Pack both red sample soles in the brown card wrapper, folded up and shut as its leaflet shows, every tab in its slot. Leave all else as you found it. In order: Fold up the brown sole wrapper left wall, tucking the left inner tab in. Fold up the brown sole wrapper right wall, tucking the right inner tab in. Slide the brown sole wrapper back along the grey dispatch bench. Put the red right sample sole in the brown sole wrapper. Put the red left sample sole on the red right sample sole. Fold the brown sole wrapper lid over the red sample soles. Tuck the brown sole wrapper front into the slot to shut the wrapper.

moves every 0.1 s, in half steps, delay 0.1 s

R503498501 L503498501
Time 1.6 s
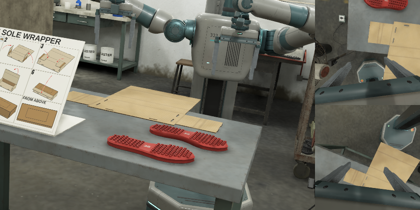C516 R461566687500600500600500493128e427513763 L577574633500600500400500507128e660519650

B500496495
B501486481
B502472463
R492502506 B503460448
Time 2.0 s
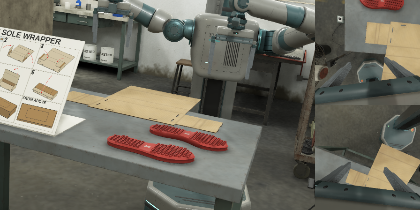C516 R456565691499600500599501489128e425513767 L570574633499600500401499511128e655519648

B502453438
B502450434
B502453437
L508496503 B502460446
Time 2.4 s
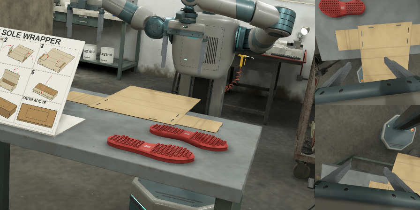C516 R422567717500600500596500472128e408513795 L524574640500600500404500528128e615519640

B501471460
B501485479
hold
hold
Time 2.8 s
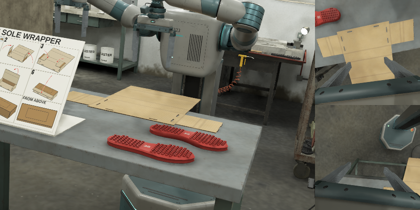C516 R408566734501600500593499463128e399512817 L502574647501600500407501537128e587519638

hold
hold
hold
hold
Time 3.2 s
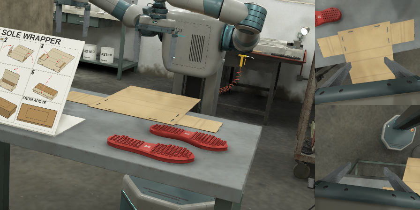C516 R408566734500600500593500463128e399513817 L503574647500600500407500537128e587519638

hold
hold
hold
hold
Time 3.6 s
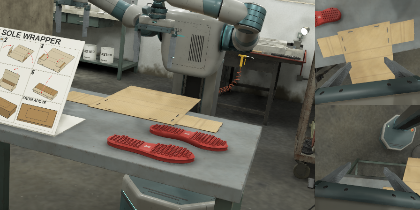C516 R408566734500600500593500463128e399513817 L503574647500600500407500537128e587519638

hold
hold
hold
R503498501499504498500
R501500502498510496500
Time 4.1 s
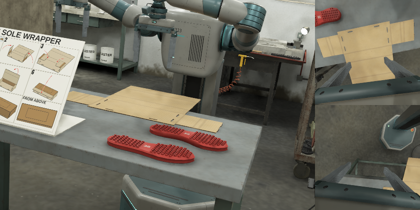C516 R408566734500600500593500462128e399513817 L503574647500600500407500537128e586519638

R496504502498516494500
R494506502497524493500
R494508500496530491500e496520510
R494510500495538489500e496522512
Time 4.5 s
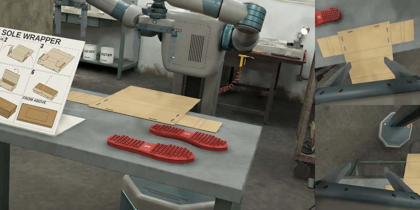C516 R407567734504600498588496453128e399515818 L503574647500600500407500537128e586519638

R491512499494544485500e495532513
R490514498495550483500e493540514
R490518496496554480500e491544510
R490520491497558477500
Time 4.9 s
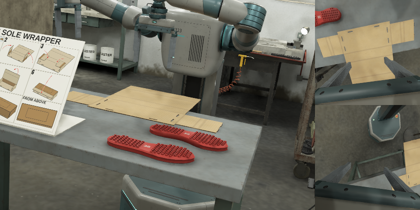C516 R405570733512599493571486431128e398521821 L503574647500600500407500537128e587519638

R492522486499562472500
R492526482500564470500e487560501
R494528476504566468500e486560493
R497530471507568465500e485570489
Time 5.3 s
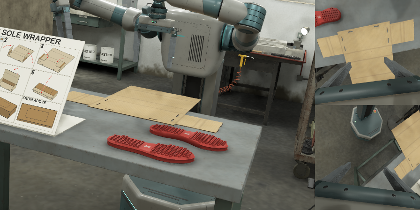C516 R403574730525596485538476411128e396530822 L503574647500600500407500537128e587519638

R501530465511570463500e483570481
R503530460512570460500e481570475
R506530452516568461500
R509528444520566459500
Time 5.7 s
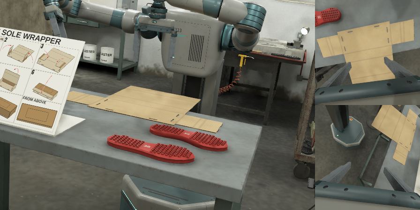C516 R403580724539589477492479403128e394541820 L503574647500600500407500537128e587519638

R515526437523564458500e483568444 Le494502500
R517522432527562456500e483562438
R522518428530560457500e486550434
R525514425532556458500e487542432
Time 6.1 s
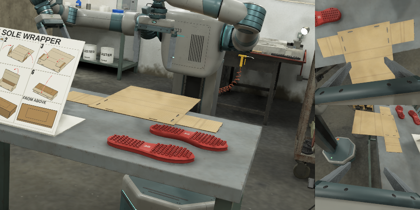C516 R404585713551581472452500412128e391553812 L503574647500600500407500537128e587519638

R528510421536554461500e488532425
R530506420537550465500e490524424
R531502420540548466500e492520419
R532498421541546470500e495514420
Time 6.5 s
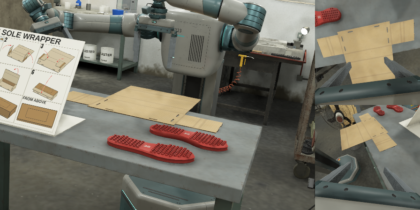C516 R409587699561574471431532435128e388559799 L503574647500600500407500537128e587519638

R531494424540544472500e496506417
R533490428540540477500e498498423
R532488430539538479500e500490426
R531486435538536482500e501484430
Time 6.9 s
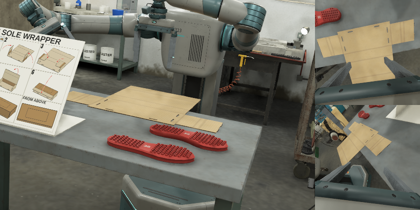C516 R414586685566570473426557465128e387560786 L503574647500600500407500537128e587519638

R529484440535534485500e502480432
R527484445534530488500e504478438
R525482451530528489500e505478444
R521482457527526493500e505480446
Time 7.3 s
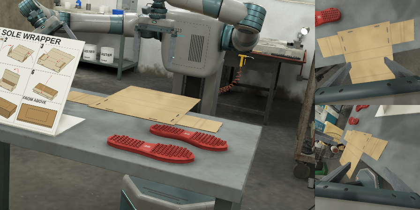C516 R419584673568569475428570497128e388556772 L503574647500600500407500537128e587519638

R519484462524524494500e505476455
R517484467522520495500
R513486473518516497500
R511488480514514498500
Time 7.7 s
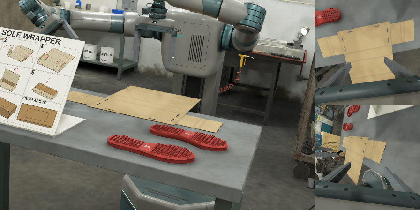C516 R421582667567570476431571515128e388553767 L503574647500600500407500537128e587519638

R509490485510510498500
Re501488487
R505496496502502499500
hold
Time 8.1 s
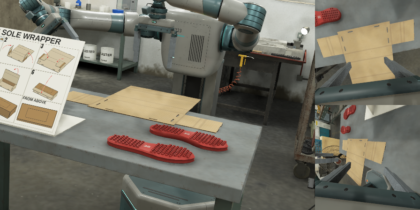C516 R422580665567570477433571523128e389551763 L503574647500600500407500537128e587519638

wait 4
R503496503
R506494504
hold
hold
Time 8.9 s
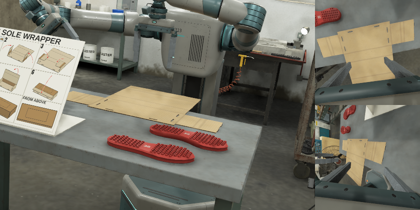C516 R422580665567570477433571523128e389550763 L503574647500600500407500537128e587519638

hold
R503498501500502500460 L505500496500500500460
R503504503501502502460 L515514468500498500460
R504512505501502502460 L528530436500498500460
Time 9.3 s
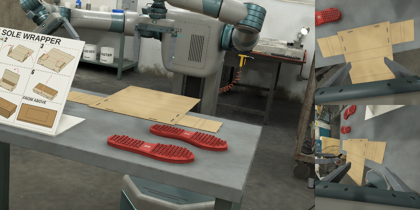C516 R422580665567570477433571523113e389550763 L503574647500600500407500537126e587519638

R505520507501500502460 L538544410500498500485
R506522508500500500472 L542548402500498500500
R505522511 L542548402498496501500
R505522511 L540548405
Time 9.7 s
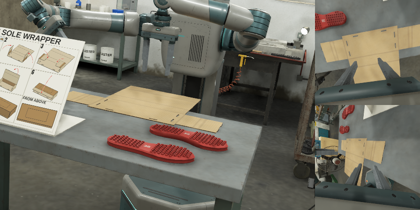C516 R423583666566571477433570524045e389551765 L508580634500600501407500536080e592525636

R504522509 L538552410498496501500
R506522508 L534562416
R506522508 L526580437
R504524509 L519592462498498501500
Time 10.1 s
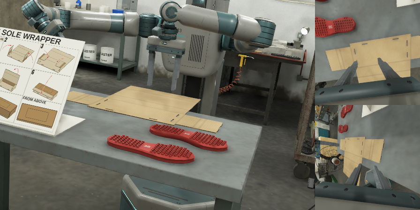C516 R423587667567571476433571524045e388553767 L514590617500600501406500534080e597532634

R504524509 L509582485498498501500
R504522509 L505562496
R505522511 L502540499
R505520511 L503530501
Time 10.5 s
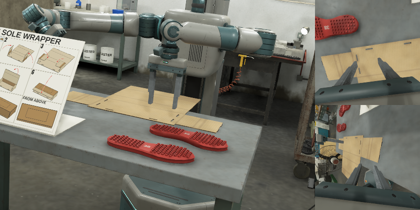C516 R424592668567571476433571524045e388555769 L516604612500600500406500533080e599540632

R505514507 L503516501
hold
hold
R503498501
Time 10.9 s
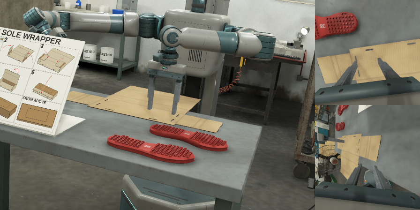C516 R424595670567571476433571524045e388556770 L516608612500600500406500533080e599542632

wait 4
L505496502
hold
hold
hold
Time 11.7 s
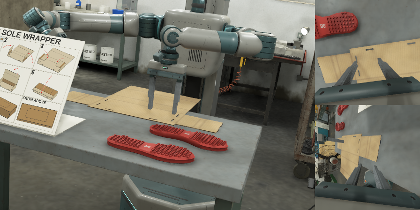C516 R424595670567571477433571524045e388556770 L516608612500600500406500533080e599542632

R505502511 L500516500e494504500
R508506520 L500532500
R512510528 L502538499
R512510530 L503530503
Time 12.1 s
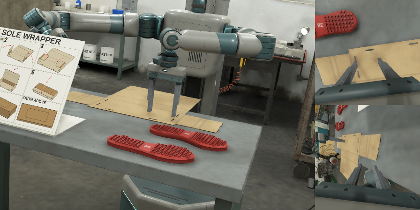C516 R425596671567571476433571524045e388556771 L516612612500600500406500533080e599543632

R512510528500498500500 L506518515
R510508528 L512510528
R510510528 L517510545
R512510528 L522510558
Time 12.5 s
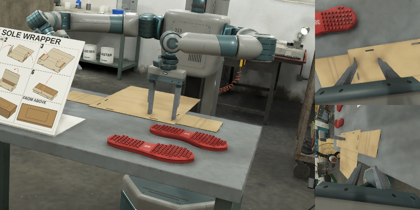C516 R426598676567571477433571523045e387557776 L517613614500600499406500533080e600544632

R512510528 L524510568
R512510528 L526510572502498499500
R510508528 L525510570
R510508528 L524510568
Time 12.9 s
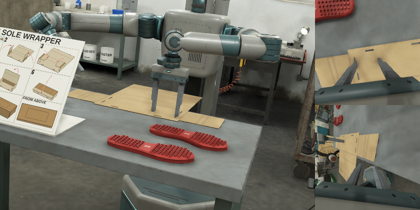C516 R428600681567571477433571523045e387557781 L520613625500600499405500532080e605544632

R510510528500498500500 L523510560
R511510526 L518510549
R508506518 L511510532
L508510518
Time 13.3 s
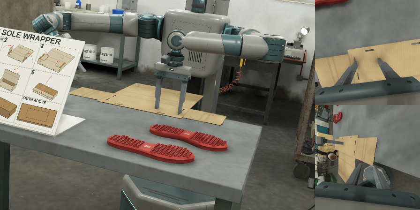C516 R429602686567571477433571523045e387557786 L523613634500600499405500532080e608544632

hold
hold
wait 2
R517532493
R529564486
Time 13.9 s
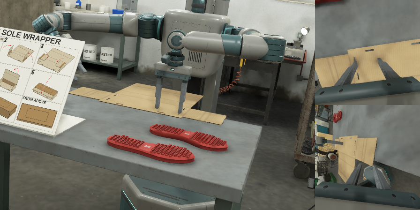C516 R430602686567571477433571523045e387557787 L523613635500600499405500532080e609544632

R545578483
R550562484e502516473
R550534485
R544510486498500501495
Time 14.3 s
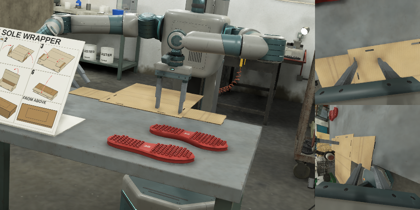C516 R436614684567571478433571523045e387561784 L523613635500600500405500532080e609544632

R529486492
R516472498498500501484
R508466499500500500500
R504466500500500500490
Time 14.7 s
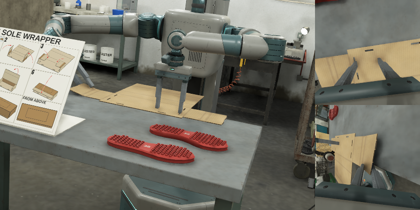C516 R441613682567571477433571522026e387560782 L523613635500600500405500532080e609544632

R508452499500500500490
R514438496501500502492
R517446495504500516492
R517468495511500530500
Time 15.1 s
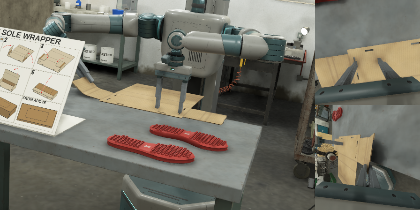C516 R442606682567571477433571522007e387558781 L523613635500600500405500532079e609544632

R516486496513500542495
R516494496514500544500
R516496496514500544500
R519498494514500544500
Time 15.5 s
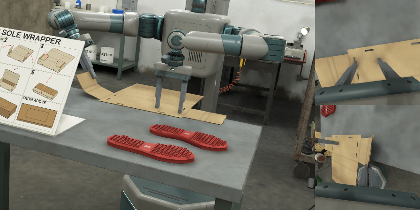C516 R444602681551585483420553527002e387554774 L523613635500600500405500532080e608544632

R521498493514498544500
R523498493514498544500
R523496493513500542500e527462404
R524496494513500542500e533460402
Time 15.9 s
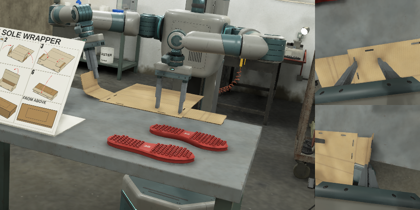C516 R446601680525596491409527531002e390548760 L523613635500600500405500532080e608544632

R524498494513500542500e537460402
R524502494513500542500
R524506494513500542500
R526506494513500542500e557458398
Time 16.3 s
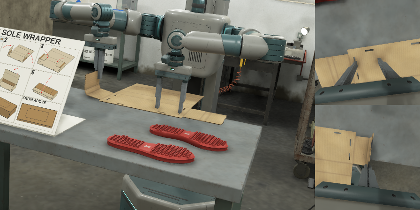C516 R450601679499600500405499532002e395541743 L523613635500600500405500532080e608544632

R526504494513500542500e565440401
R526502494515500541500e578420402
R524502494515500541500e592414403
R521502493514500540500e597412412
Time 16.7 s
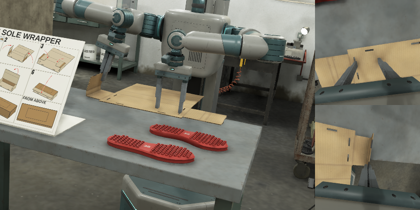C516 R453602678473596508409471531002e406531725 L523613635500600500405500532080e608544632

R508500499511500530500e578434437
R493500503507500521500e545458468
R482506508506500515500e524474485
R478510509506500515500e521480487
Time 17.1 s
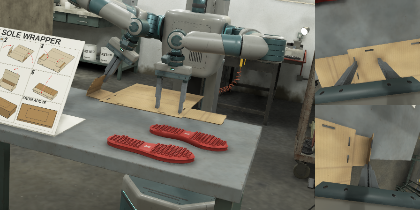C516 R454602677453587515418451528002e420517713 L523613635500600500405500532080e608543632

R480514508504500516500e527484482
R485516506504500516500e525486481
R489512505
R494500502502500504500
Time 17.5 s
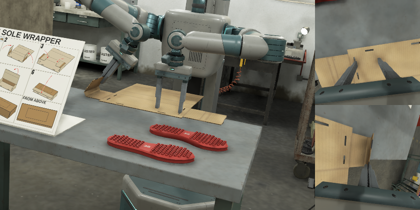C516 R452604678448583517421445526002e423515712 L523613635500600500405500532080e608544632

R506470500497500488500
R518438497492500475500
R536420492492500471500
R547426487493500477540
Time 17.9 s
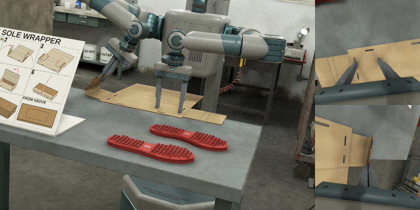C516 R453600678452586515418449527002e421512715 L523613635500600500405500532080e608543632

R539450490497500488540
R523476493498500496540
R508494499500500500540
R501498502500500500540
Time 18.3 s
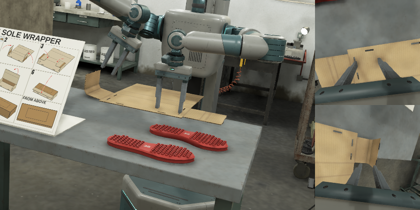C516 R459591676461591513413459529042e421508718 L523613635500600500405500532080e608544632

R501498502500500500533
hold
hold
R498502501499500498505
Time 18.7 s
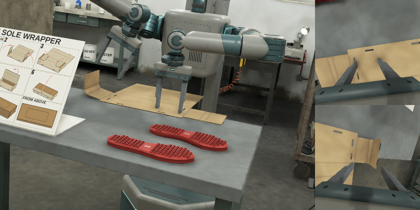C516 R459590676461591513413459529105e421508718 L523613635500600500405500532080e608544632

R489510505496500486500
R478518509491500473500
R474528511488500466500e421540576
R480532508486500462500
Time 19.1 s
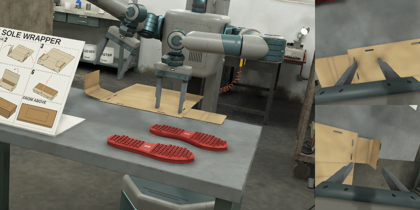C516 R457592676467594511411465529110e416510722 L523613635500600500405500532080e608543632

R489536505488500462500
R496536502488500462500
R500536500488500462500
R506534498488500462500
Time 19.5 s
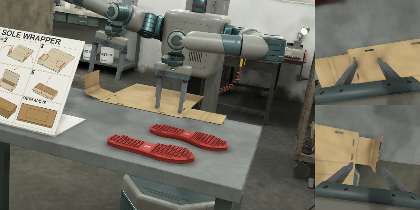C516 R454598677489599503406489531110e404519736 L523613635500600500405500532080e608544632

R510532498488500462500 L504516500
R514528496488500462500 L503520501
R516526498488500462500 L504524500
R517522495487500464500 L503526501
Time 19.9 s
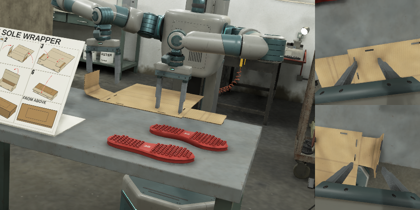C516 R456604677513599496406513531110e396529747 L523613635500600500405500532080e608544632

R511516495492500475500 L504528500
R507506497495500487500
hold
hold
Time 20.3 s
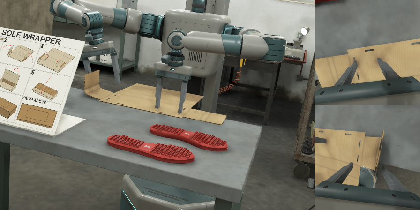C516 R457607677529595490409530530110e392536754 L523613635500600500405500532080e608544632

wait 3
R501500497
R498500496
hold
R501500497
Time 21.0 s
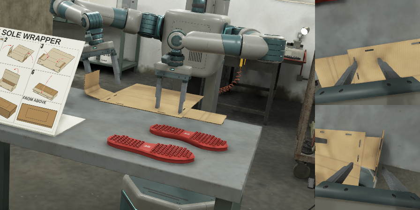C516 R457607676529595490410531530110e392536754 L523613635500600500405500532080e608544632

R502500499
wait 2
R518494497496500484500e498506510
R534486494492502471500
R544478490489502459500
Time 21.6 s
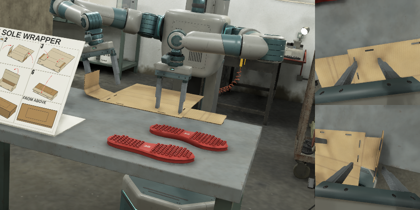C516 R458607676531595490410532529110e392537754 L523613635500600500405500532080e608544632

R547470487487500458500
R548460484486500456500
R550452484487500458500
R549454482490500472500
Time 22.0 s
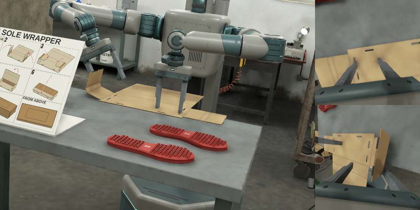C516 R465603675552584483421555527111e390542760 L523613635500600500405500532080e608544632

R540460486
R532466489498500494500
R525472492498500496500
R517482495498500494500
